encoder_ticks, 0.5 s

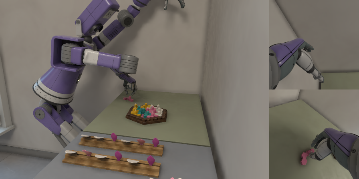R joints 113 9 -102 129 47 -109 128, 366 43 855, 0 0 -100, 98 -18 0, 22, tips 15 29 125, 23 65 125, 7 66 126, -10 40 66. L joints 157 6 -40 28 42 -98 30, 634 136 1399, 22 -21 -95, -96 -22 -18, 96, tips 15 12 123, 21 -106 124, 4 -106 125, -13 -107 122. Torso joints 370. Base. Camera 508 -1271 1251, -8 96 -27, 100 9 1
3333,2145,888,3513,2588,804,3508,22,15,29,125,23,65,125,7,66,126,-10,40,66,3830,2121,1596,2372,2531,931,2391,96,15,12,123,21,-106,124,4,-106,125,-13,-107,122,370,0,0,2048

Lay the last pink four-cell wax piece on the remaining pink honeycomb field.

3328,2147,866,3508,2573,821,3513,17,15,33,125,23,62,125,7,62,126,-10,40,65,3826,2123,1597,2380,2531,929,2394,96,15,12,123,21,-106,124,4,-106,125,-13,-107,122,371,0,0,2048
